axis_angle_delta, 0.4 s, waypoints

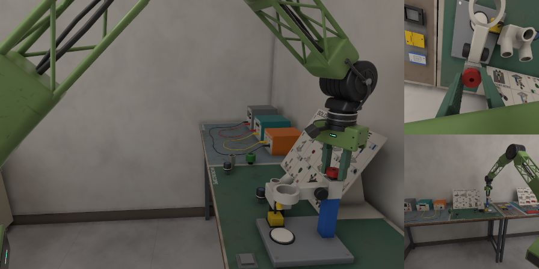R 911 -193 196, 0 0 -100, 3 100 0, 35. Base. Camera 307 -531 498, 51 81 -29, 84 -54 -2

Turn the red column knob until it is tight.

position: 0.0 0.1 0.0; rotation: 0.01 0.00 1.00 22.4; gripper: 4.5
base: 0.0 0.0 0.0
